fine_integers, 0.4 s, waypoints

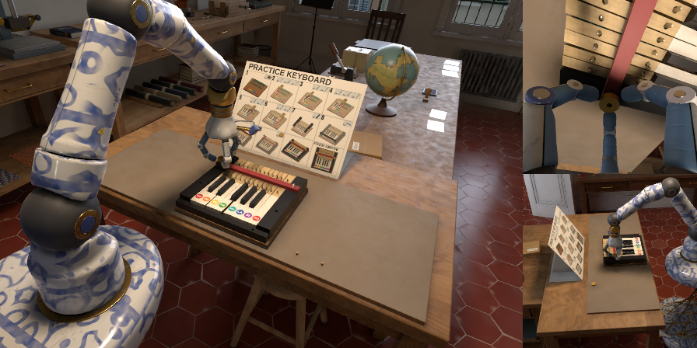R 531 9 71, 0 1 -100, -98 21 0, 32, tips 0 -24 132, 21 12 132, -21 12 132. Base. Camera -170 -461 585, 75 37 -55, 47 -88 5
53085,928,7101,-19714,24455,102,3208,0,-2407,13244,2084,1225,13221,-2079,1177,13248,0,0,0

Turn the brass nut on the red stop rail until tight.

53098,926,7171,-19621,24531,100,1903,0,-1880,13244,1273,770,13220,-1520,872,13250,-1,-6,-4
